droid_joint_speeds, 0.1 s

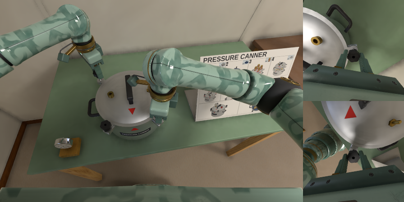R joints 68 17 -74 114 118 -135 -119, 359 -27 200, 0 0 -100, 98 -17 0, 35. L joints 81 35 -78 79 113 -110 29, 553 224 199, 0 0 -100, 76 65 0, 35. Torso joints 356. Base. Head 0 56. Camera 131 0 620, 56 0 -83, 0 -100 0

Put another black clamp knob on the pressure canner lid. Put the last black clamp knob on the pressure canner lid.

[-0.03, 0.00, 0.00, -0.01, -0.04, 0.00, -0.02, 1.00, -0.03, 0.00, -0.03, 0.06, -0.15, 0.05, 0.04, 1.00, 0.000, 0.000, 0.000, 0.00, 0.00, 0.00]
